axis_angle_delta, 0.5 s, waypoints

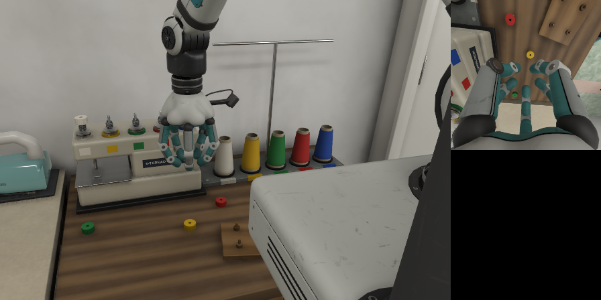R 523 218 170, 0 0 -100, -69 73 0, 36, tips 0 -28 147, 24 -8 146, 15 21 147, -15 21 147, -24 -8 146. Base. Camera -156 340 524, 86 -26 -44, -28 -96 2

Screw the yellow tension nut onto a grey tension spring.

position: -1.7 0.4 -9.5; thumb: 0.0 0.2 0.0; index: 0.0 0.1 0.0; middle: 0.0 0.1 0.0; ring: -0.1 0.1 0.0; little: 0.0 0.1 0.0
base: 0.0 0.0 0.0
